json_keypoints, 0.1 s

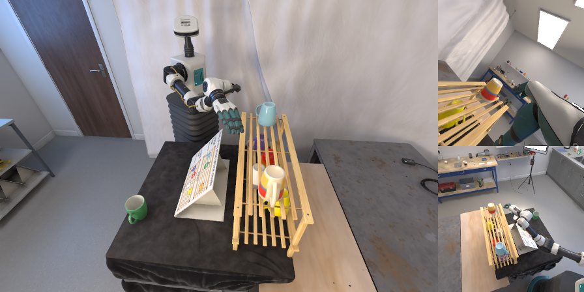R 739 -405 420, 52 -23 -82, 74 -36 57, 96, tips 15 -15 122, 21 108 123, 4 109 124, -13 109 121, -28 106 101. Base. Camera 1139 -893 856, -55 55 -63, 72 69 -2
{"arm": {"points": [676.5, -377.4, 519.1, 696.0, -383.5, 387.4, 781.8, -425.7, 453.1], "thumb": [14.9, -14.8, 121.7], "index": [20.8, 108.4, 123.1], "middle": [4.1, 108.9, 124.2], "ring": [-12.7, 109.3, 120.5], "little": [-27.9, 106.4, 100.9]}, "base": [0.0, 0.0, 0.000]}

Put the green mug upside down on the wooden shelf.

{"arm": {"points": [667.7, -423.6, 478.7, 702.4, -426.2, 350.1, 781.7, -466.5, 424.6], "thumb": [14.9, -14.3, 121.9], "index": [20.7, 108.6, 123.2], "middle": [4.1, 108.5, 124.4], "ring": [-12.6, 109.6, 120.7], "little": [-28.0, 106.8, 100.9]}, "base": [-0.1, 0.0, 0.000]}
